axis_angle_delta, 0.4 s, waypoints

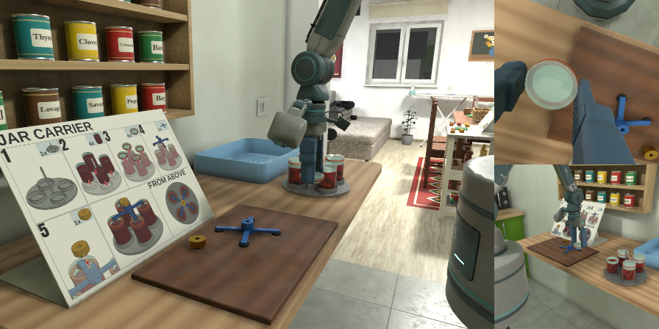R 463 -138 115, 0 1 -100, 14 99 1, 57. Base. Camera 346 700 361, 29 -92 -25, -95 -30 0

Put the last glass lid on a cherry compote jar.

position: -1.1 -14.8 2.1; rotation: -0.91 0.42 0.05 0.4; gripper: 4.5
base: 0.0 0.0 0.0
